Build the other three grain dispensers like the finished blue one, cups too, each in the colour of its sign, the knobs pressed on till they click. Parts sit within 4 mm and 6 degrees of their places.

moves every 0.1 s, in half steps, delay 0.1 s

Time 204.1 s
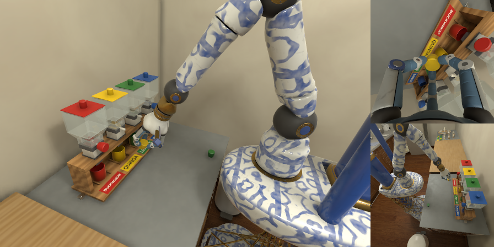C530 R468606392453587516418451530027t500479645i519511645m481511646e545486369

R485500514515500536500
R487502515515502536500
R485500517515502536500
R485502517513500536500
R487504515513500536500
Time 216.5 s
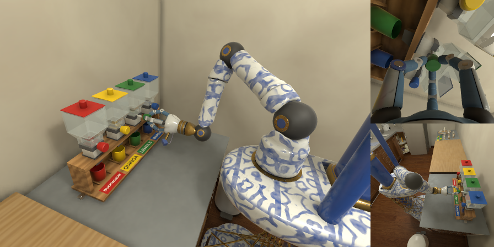C530 R465606436406500535500400500027t500480645i519511645m481511646e546532441

hold
hold
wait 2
R497498502
R492498506
R491500505
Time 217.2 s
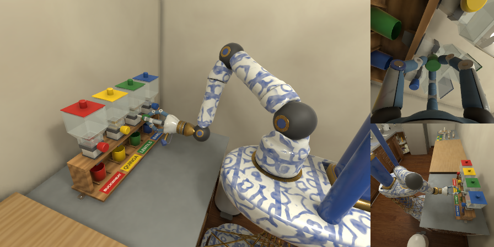C530 R464606436406500535500400500027t500480645i519511645m481511646e546533441

R491500505
R491500505
R492500503
R491500502498500501500
R490498503
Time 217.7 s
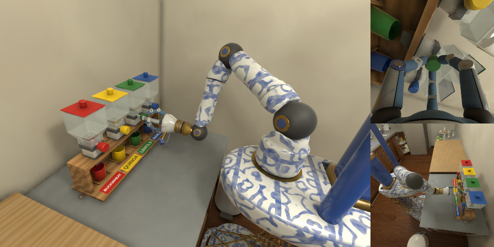C530 R461607438406500535500400500027t500480645i519511645m481511646e545533440

R491498505
R492500503
R492500503
R491500502
R491498502
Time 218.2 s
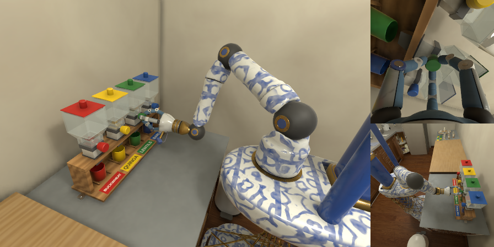C530 R459606439406500535501400500027t500480645i519511645m481511646e544533440

R489498506
R488500507
R485500507
R484500505
R498502501i465480474m535479473
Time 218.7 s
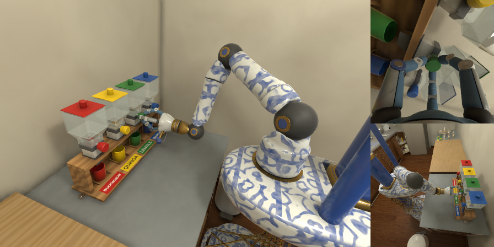C530 R458606439406500534501400501026t500481645i519511645m481511645e544533440

R498500501
hold
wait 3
R498500501t500522488i472484482m528484482
R500500500t500508497i490494496m510494496
R502500499t500499500i500500501m500500501
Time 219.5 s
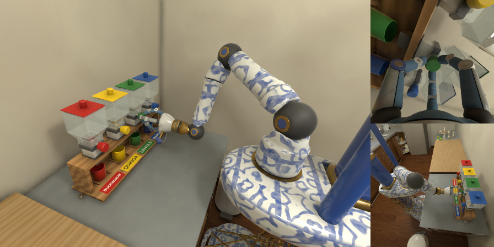C530 R459606439406500534501400501027t500480645i519511645m481511646e544533440

Rt500499500i501500500m499500500
Rt500499499i501500499m499500499
R501500502t500499499i501501499m499501499
R510500497t500495500i503502500m497502500
R519498493
R525498490500500497500t500491501i507504501m493504500
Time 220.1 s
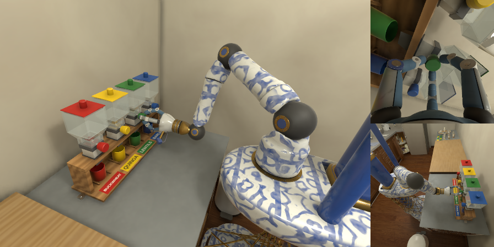C530 R460607438406500535501400500034t500476645i522513646m478513646e544533440

R530498490498500491500t500496501i503502501m497502501
R529494488495500484500t500492501i507504501m493504501
R526490488492500476500t500496500i503502500m497502500
R526490488488500471500t500492500i507504500m493504500
R528490491488500469500t500498500i502501500m498501500
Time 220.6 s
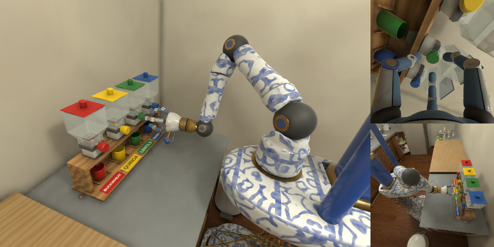C530 R467606435407512534489401504053t500466646i530517647m471517647e548523438

R525490493491500472500t500494500i505503500m494503500
R521492494491502479500t500497500i502502500m497501500
R515494496495502486500t500492500i507504500m493504500
R510496497498500491500t500489500i510506500m490506500
R506498498t500485500i514508500m486508500
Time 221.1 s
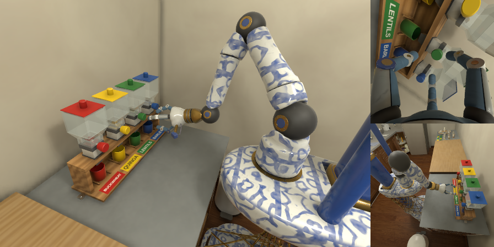C530 R474604433412535533467406513067t500458646i535521647m464520647e554506428

R502498499499500498500t500483500i515509500m485509500
Rt500483500i516509500m485509500
hold
hold
hold
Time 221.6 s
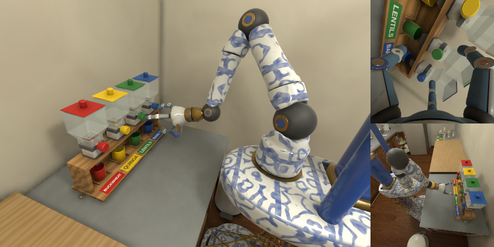C530 R474604433413537533465407513116t500434647i557533647m443533647e555505426

hold
hold
hold
hold
hold
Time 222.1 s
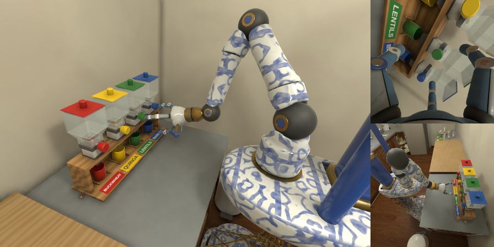C530 R474604433413537533465407513119t500432647i559534647m442534647e555505426

hold
hold
hold
hold
hold
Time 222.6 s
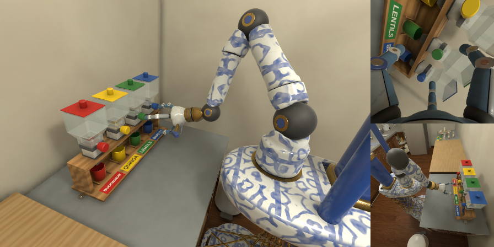C530 R474604433413537533465407513119t500432647i559534647m442534647e555505426

done
